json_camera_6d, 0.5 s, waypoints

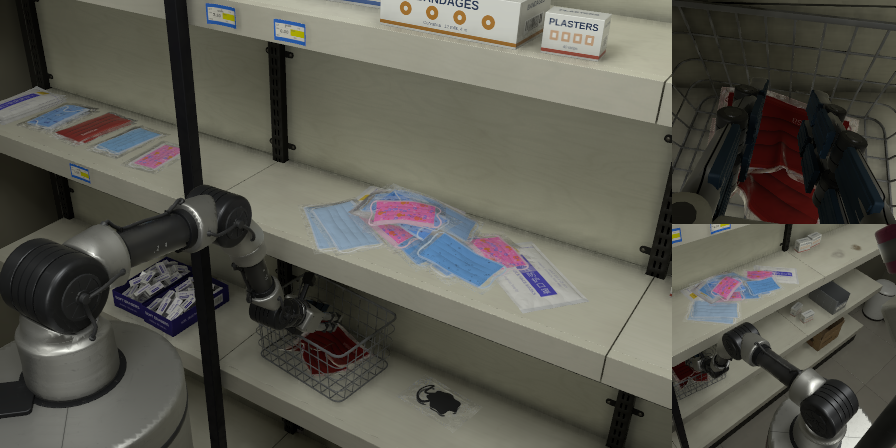R -22 224 1915, 45 16 88, 75 48 -47, 34. Camera 1270, 0 -87 -49
{"arm": {"position": [-0.022, 0.224, 1.915], "rotation": [0.491, -0.865, -0.097, 0.746, 0.476, -0.465], "gripper": 0.034}}

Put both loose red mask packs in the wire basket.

{"arm": {"position": [-0.061, 0.193, 1.824], "rotation": [0.483, -0.869, -0.105, 0.749, 0.472, -0.466], "gripper": 0.044}}
